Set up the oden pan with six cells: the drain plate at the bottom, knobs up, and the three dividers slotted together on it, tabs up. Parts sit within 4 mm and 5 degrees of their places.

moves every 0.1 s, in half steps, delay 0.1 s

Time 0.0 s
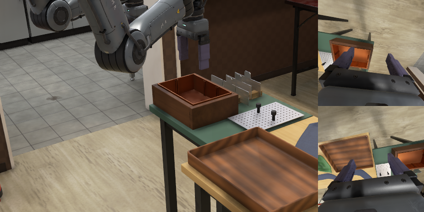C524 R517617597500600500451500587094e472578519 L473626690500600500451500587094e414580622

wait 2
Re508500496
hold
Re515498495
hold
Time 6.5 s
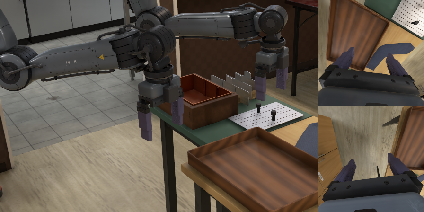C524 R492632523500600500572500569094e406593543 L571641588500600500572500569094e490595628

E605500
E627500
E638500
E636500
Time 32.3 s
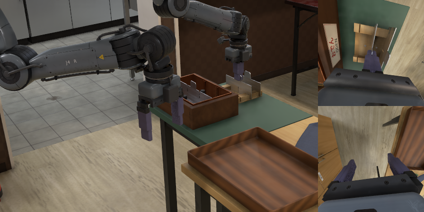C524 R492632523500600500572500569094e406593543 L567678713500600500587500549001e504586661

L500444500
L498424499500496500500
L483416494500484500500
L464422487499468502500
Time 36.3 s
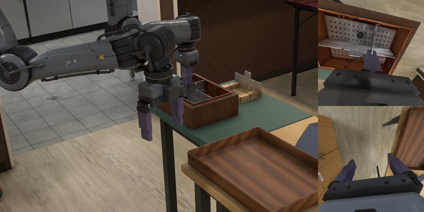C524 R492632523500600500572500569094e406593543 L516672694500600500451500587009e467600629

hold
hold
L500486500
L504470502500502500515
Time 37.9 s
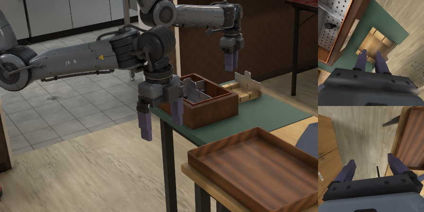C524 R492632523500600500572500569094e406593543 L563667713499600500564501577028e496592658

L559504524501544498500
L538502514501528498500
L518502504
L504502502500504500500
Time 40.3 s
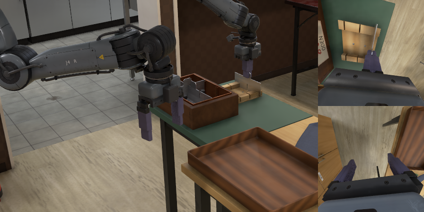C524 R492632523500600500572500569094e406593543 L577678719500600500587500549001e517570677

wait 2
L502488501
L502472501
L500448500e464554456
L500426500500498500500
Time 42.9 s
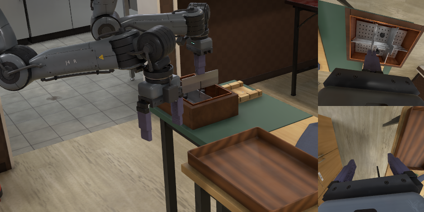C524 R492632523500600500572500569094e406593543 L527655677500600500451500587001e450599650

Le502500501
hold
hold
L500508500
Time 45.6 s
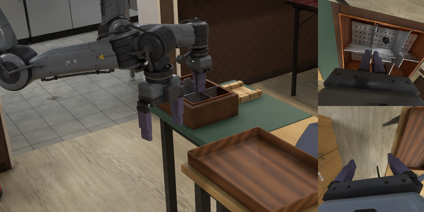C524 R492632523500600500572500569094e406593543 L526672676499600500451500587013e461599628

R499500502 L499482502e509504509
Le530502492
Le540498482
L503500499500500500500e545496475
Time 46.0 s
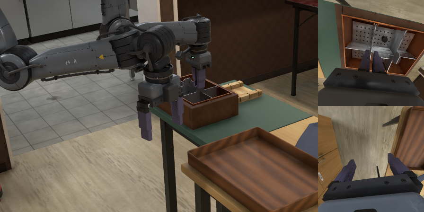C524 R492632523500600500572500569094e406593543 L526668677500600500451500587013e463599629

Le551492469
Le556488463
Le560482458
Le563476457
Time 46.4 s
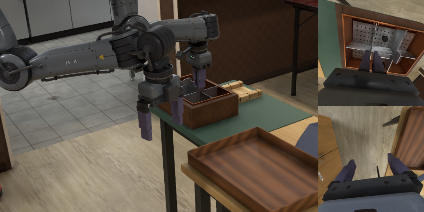C524 R492632523500600500572500569094e406593543 L526668677500600500451500587013e474598622

Le565470458
Le567466462
Le570462465
Le572458470
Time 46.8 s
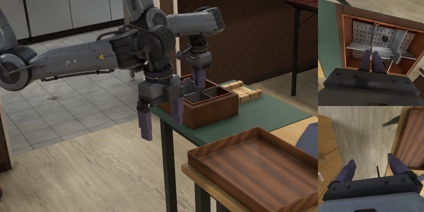C524 R492632523500600500572500569094e406593543 L526668676500600500451500587013e488591613

Le571454477
Le572450484
Le573446491
Le574444498
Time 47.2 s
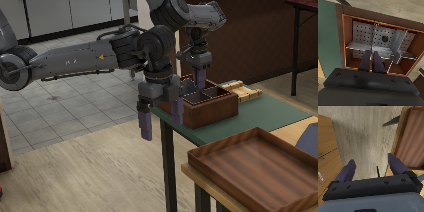C524 R492632523500600500572500569094e406593543 L526668676500600500451500587013e504581607

Le573442506
Le571438514
L502480496500500500540e550450507
L507448490500500500540
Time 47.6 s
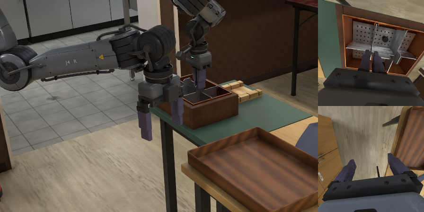C524 R492632523500600500572500569094e406593543 L526668676500600500451500587013e521568608

L519436474500500500540
L540446450500500500540
L551454436499500502540
L553456432500498500540e502444450
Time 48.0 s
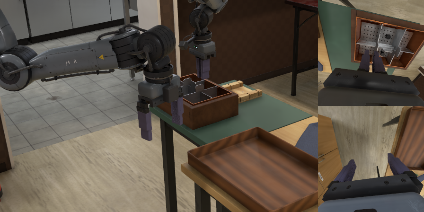C524 R492632523500600500572500569094e406593543 L531657670500600500451500587021e524559602

L551458436500498500540e505436453
L550460438500500500540e499444460
L542468449500500500534e495458469
L528478465
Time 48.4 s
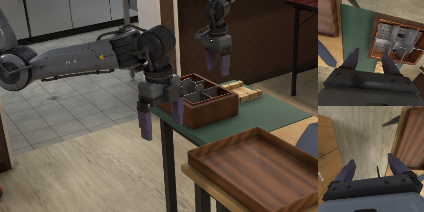C524 R492632523500600500572500569094e406593543 L543647656500600500451500587074e524546592

L516488481
L505496494
hold
hold
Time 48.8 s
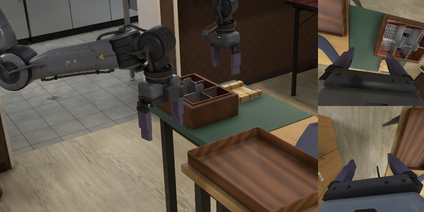C524 R492632523500600500572500569094e406593543 L547644651500600500450500587094e523542589

hold
L500500500
hold
hold
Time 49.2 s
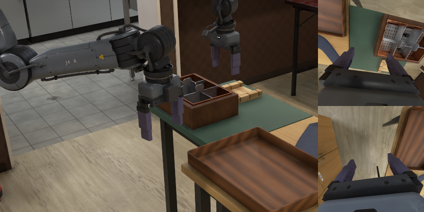C524 R492632523500600500572500569094e406593543 L547644651500600500450500587094e523542589

hold
hold
hold
hold
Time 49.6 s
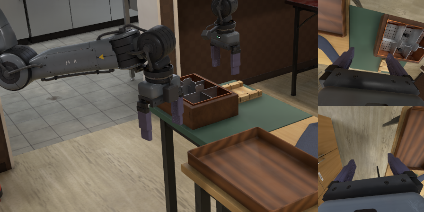C524 R492632523500600500572500569094e406593543 L547644651500600500450500587094e523542589

done
